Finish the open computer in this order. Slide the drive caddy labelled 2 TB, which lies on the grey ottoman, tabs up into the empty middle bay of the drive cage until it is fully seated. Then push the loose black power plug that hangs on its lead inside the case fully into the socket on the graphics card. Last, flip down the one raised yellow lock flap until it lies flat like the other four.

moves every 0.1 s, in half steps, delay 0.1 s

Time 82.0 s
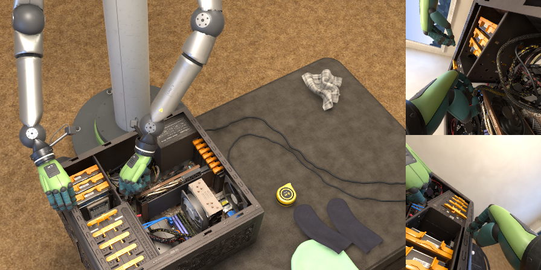C555 R424882456526589463547455424000t511546620i523546624m504554626r487551622l473553610e388809563 L469894473530589464581497559006t520469608i518440608m506455563r490457556l478458550e515793552

hold
hold
L505502497502496498500
L509504493504490499500
Ri500502501 L511506492504488499500
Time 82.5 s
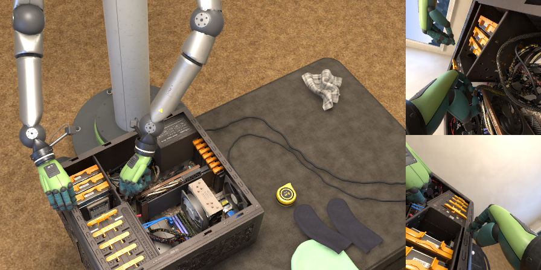C555 R424882456526589463547455424000t511546620i523546624m504554626r487551622l473553610e388809563 L470894473531589466579496561006t520469608i518440608m506455563r490457556l478458550e514793552

L513508492503488496500
L511508492503490494500
L511508492503490494500
L509506491503492494500
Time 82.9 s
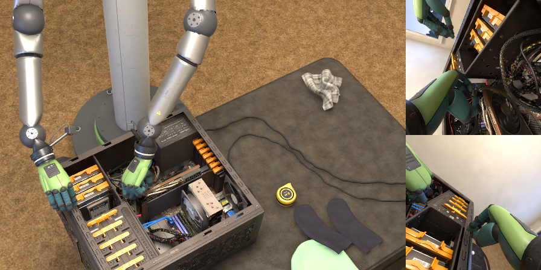C555 R424882456526589463547455424000t511546620i523548625m504554626r487551622l473553610e388810563 L472896471536589472573492568006t520469608i518441607m506455563r490457556l478458550e508793552

L509508493501496494500
L507506495501498496500
hold
Rt500500501
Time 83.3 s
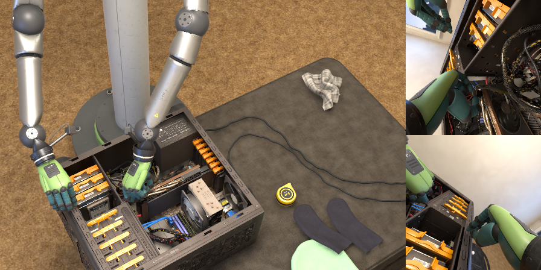C555 R424882456526589463547455424000t511546620i523548625m504554626r487551622l473553610e388810563 L473897471539588474571489570006t520469608i518441607m506455563r490457556l478458550e505794552

hold
Ri500499500
L507500495
Ri499499500 L509500491
L512500490
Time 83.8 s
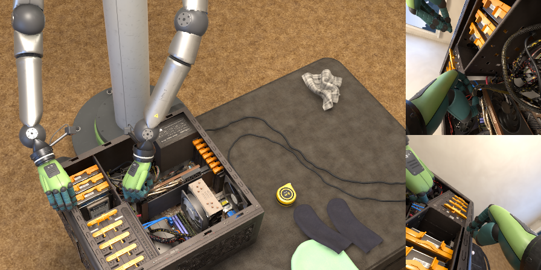C555 R424882456526589463547455424000t511546621i523548625m503554626r487551622l473553610e388809563 L473897470539588474571489570006t520469608i518441607m506455563r490457556l478458550e504794552

L512500490i503516492
hold
hold
Lt500489494i502510495
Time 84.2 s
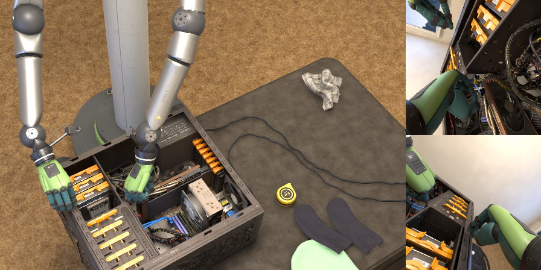C555 R425882456526589463547455424000t511547620i522548625m503554626r487551622l473553610e389810563 L475897469540588474571489570000t520460603i520449604m506455563r490457556l478458550e503794552

Lt498506503i499496504m500500502r500501502l500501502
Lt498501503i499500504m500501511r500503511l501503509
Lt498500502m500501511r500503510
L500500500t499501501i499497501
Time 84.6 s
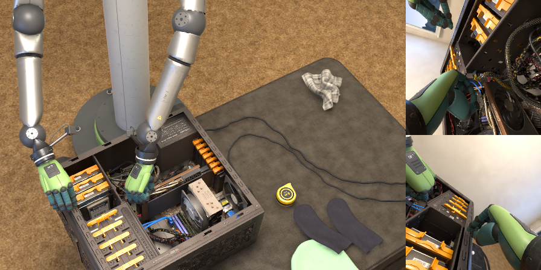C555 R425882456526589463547455424000t511547620i522548625m503554626r487551622l473553610e388810563 L475897469539588474571489570000t518462606i519448608m507457569r490459562l479460556e503794552

L501492504499504504500t500507500i499489500
L503480509496510510500t500513500i498484499
L502468512492516515500t499512501i498486499
Rt501499500 L497462520489522520500i499492500
